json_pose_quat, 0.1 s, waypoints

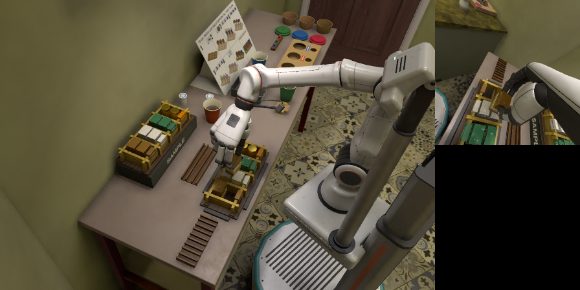R 365 281 177, 1 -1 -100, -22 98 -2, 41, tips 21 34 177, 34 96 178, 9 97 178, -14 57 92, -30 56 83. Base. Camera -223 886 1188, 49 -45 -75, -66 -75 1
{"arm": {"position": [0.365, 0.281, 0.177], "rotation": [0.006, -0.112, 0.994, -0.007], "gripper": 0.041, "thumb": [0.021, 0.034, 0.177], "index": [0.034, 0.096, 0.178], "middle": [0.009, 0.097, 0.178], "ring": [-0.014, 0.057, 0.092], "little": [-0.030, 0.056, 0.083]}, "base": [0.000, 0.000, 0.000]}

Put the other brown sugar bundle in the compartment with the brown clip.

{"arm": {"position": [0.321, 0.327, 0.168], "rotation": [0.000, -0.200, 0.980, -0.001], "gripper": 0.037, "thumb": [0.021, 0.037, 0.176], "index": [0.034, 0.095, 0.178], "ring": [-0.014, 0.057, 0.093], "little": [-0.030, 0.056, 0.082]}}
